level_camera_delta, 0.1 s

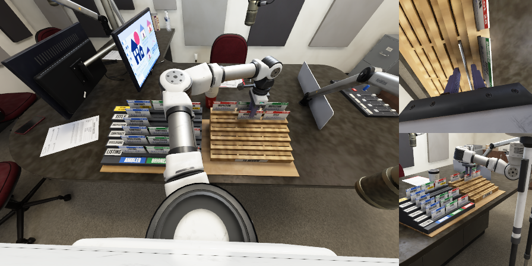R 261 467 493, 1 100 0, 3 0 100, 26. Base. Head 2 52. Camera 634, 0 79 61, 100 0 0

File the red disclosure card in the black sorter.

R500510500500500500474 B500500500
